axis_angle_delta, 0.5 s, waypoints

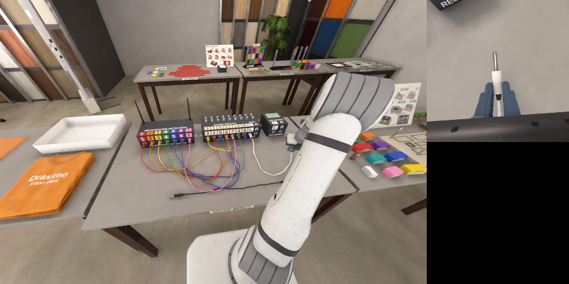R 506 -368 918, 30 -12 -95, -36 -93 0, 13. Base. Camera 7 139 1491, 73 -10 -68, -13 -99 0

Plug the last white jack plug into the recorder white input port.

position: 8.9 0.6 1.1; rotation: 0.01 0.01 1.00 19.6; gripper: 0.0
